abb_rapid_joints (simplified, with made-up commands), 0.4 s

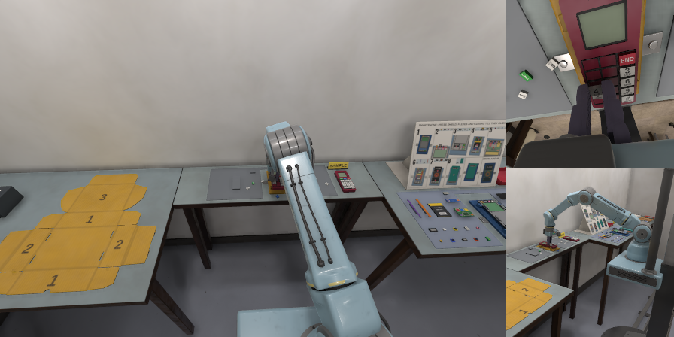R joints -14 60 -17 72 4 59 -23, 694 58 852, 0 0 -100, -1 -100 0, 13. Torso joints 543. Camera 23 181 1536, 73 -4 -68, -5 -100 0
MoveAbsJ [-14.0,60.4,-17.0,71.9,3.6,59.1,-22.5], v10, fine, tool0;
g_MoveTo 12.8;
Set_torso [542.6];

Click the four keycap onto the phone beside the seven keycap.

MoveAbsJ [-13.7,62.3,-16.6,71.2,4.2,57.7,-22.2], v40, fine, tool0;
g_MoveTo 6.7;
